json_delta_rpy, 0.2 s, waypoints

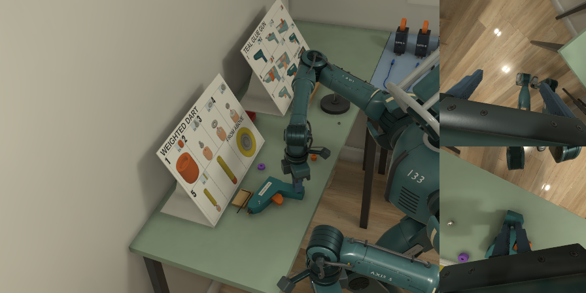R 366 -186 863, 0 -1 -100, -8 100 -1, 13. L 440 346 1043, 0 0 -100, 0 -100 0, 110. Base. Camera 637 961 2068, -3 -76 -65, -99 13 -10

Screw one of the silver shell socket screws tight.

{"right": {"position": {"x": -0.5, "y": -0.5, "z": 0.1}, "rotation": {"roll": 0.4, "pitch": 0.3, "yaw": 28.2}}, "left": {"position": {"x": 0.0, "y": -0.2, "z": 0.1}}, "base": {"forward": -0.1, "left": 0.0, "turn_left": 0.0}}
